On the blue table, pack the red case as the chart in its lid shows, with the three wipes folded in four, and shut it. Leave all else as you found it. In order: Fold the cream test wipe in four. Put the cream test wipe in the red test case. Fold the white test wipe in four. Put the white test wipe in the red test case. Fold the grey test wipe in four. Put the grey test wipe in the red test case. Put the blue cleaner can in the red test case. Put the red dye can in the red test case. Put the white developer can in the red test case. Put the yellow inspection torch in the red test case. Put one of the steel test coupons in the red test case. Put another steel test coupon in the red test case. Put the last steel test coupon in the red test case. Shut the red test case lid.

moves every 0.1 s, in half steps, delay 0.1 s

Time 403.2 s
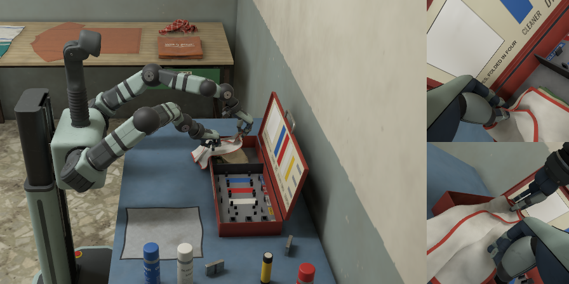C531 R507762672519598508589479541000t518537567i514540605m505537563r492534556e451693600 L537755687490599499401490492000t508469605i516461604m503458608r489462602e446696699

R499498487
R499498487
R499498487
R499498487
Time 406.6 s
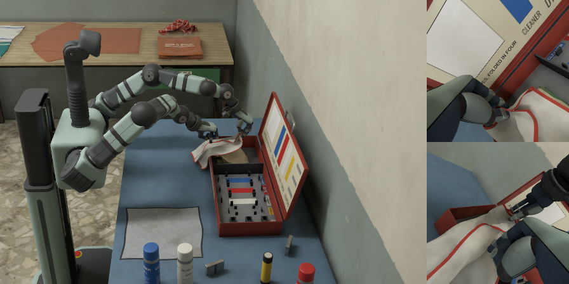C531 R504757680519598508590479538000t518537567i514540605m505537563r492534556e449691606 L537755687490599499401490492000t508469605i516461604m503458608r489462602e446696699

R494506536500498500500
R496508524500498500500
R497516512
R496524506
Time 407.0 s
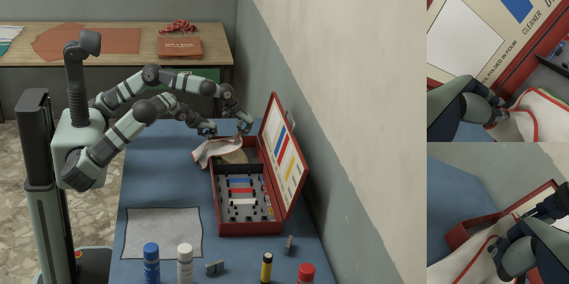C531 R504759687519598508589479540000t518537567i514540605m505537563r492534556e448693613 L537755687490599499401490492000t508469605i516461604m503458608r489462602e446696699

R496516502
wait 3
R499498498
hold
R500498496
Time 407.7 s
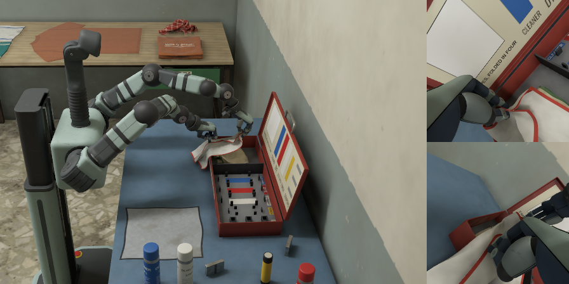C531 R503762688519598509589479540000t518537567i514540605m505537563r492534556e449694615 L537755687490599499401490492000t508469605i516461604m503458608r489462602e446696699

hold
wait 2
R497500499
hold
R497502499
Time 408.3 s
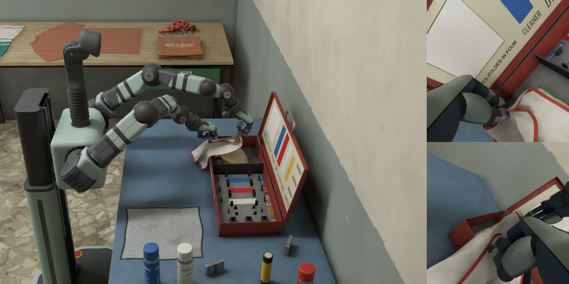C531 R504762688519598509589479540000t518537567i514540605m505537563r492534556e449694614 L537755687490599499401490492000t508469605i516461604m503458608r489462602e446696699

hold
hold
R497500499
R497502499
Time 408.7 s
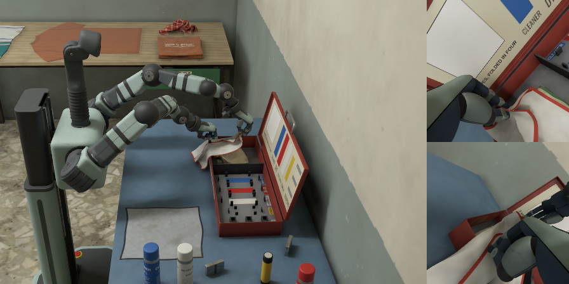C531 R504763688519598509589479540000t518537567i514540605m505537563r492534556e449694614 L537755687490599499401490492000t508469605i516461604m503458608r489462602e446696699

hold
hold
R499500498
R498502496
R498502492
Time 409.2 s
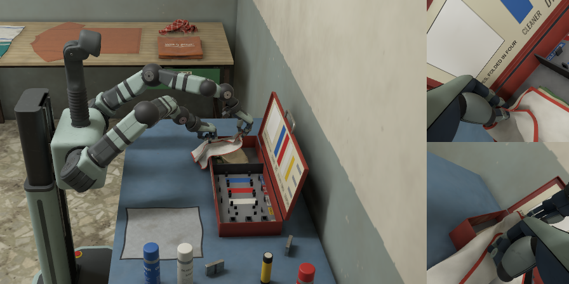C531 R504763688519598509589479540000t518537567i514540605m505537563r492534556e449695614 L537755687490599499401490492000t508469605i516461604m503458608r489462602e446696699

R499502487
R499500487
R499500487
R500500487
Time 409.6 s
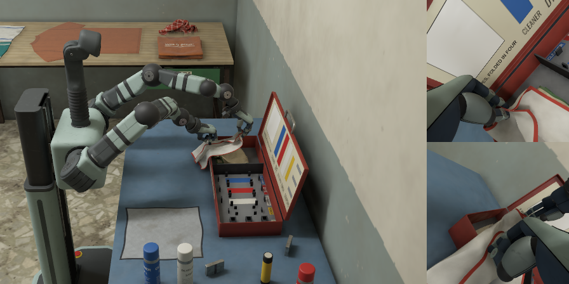C531 R504764686519598509589479540000t518537567i514540605m505537563r492534556e450694613 L537755687490599499401490492000t508469605i516461604m503458608r489462602e446696699

R500500487
R499500487
R499500487
R499500487
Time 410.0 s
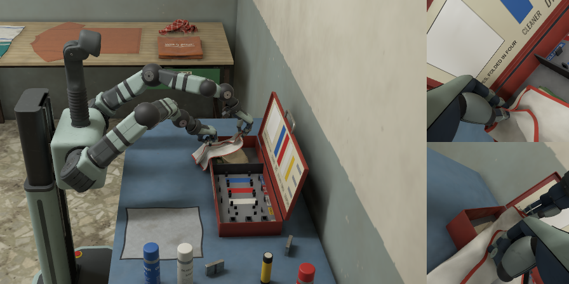C531 R504764683519598509589479540000t518537567i514540605m505537563r492534556e450694610 L537755687490599499401490492000t508469605i516461604m503458608r489462602e446696699

R498500486
R499500487
R499500487
R499500487
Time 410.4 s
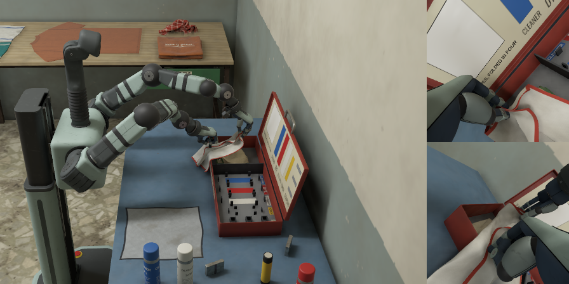C531 R504764681519598509589479540000t518537567i514540605m505537563r492534556e450693608 L537755687490599499401490492000t508469605i516461604m503458608r489462602e446696699

R500500487i500501500
R500500487
R499500489
R499500489
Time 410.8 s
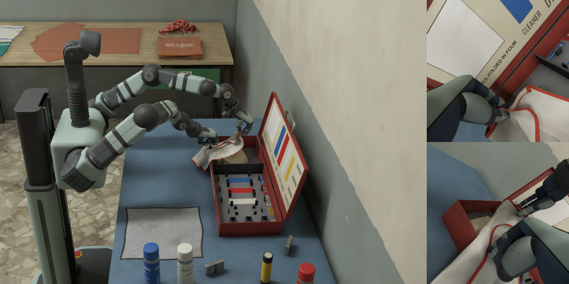C531 R504764678519598509589479540000t518537567i515539604m505537563r492534556e451693606 L537755687490599499401490492000t508469605i516461604m503458608r489462602e446696699

R498500490i500502500
hold
hold
hold
